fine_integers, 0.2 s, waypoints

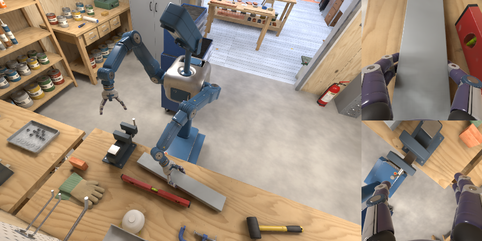R 530 -331 275, 21 9 -97, 67 -74 7, 126, tips 0 -75 146, 12 74 147, -12 74 147. L 695 199 24, 10 66 -74, 99 -15 0, 84, tips 0 53 145, 12 -48 147, -12 -48 147. Camera 1133 288 1098, -63 -17 -75, -34 94 7
52985,-33095,27499,-28995,-11219,-3574,12610,0,-7488,14559,1151,7363,14674,-1152,7363,14674,69488,19906,2377,-19389,-16716,-7439,8359,0,5280,14524,1151,-4787,14671,-1152,-4791,14671

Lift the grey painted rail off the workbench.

53011,-33084,27491,-28997,-11224,-3571,12610,0,-7487,14560,1151,7360,14675,-1152,7360,14675,69616,19885,3151,-19417,-16720,-7469,6869,0,1761,14057,1152,-1884,14276,-1151,-1886,14276
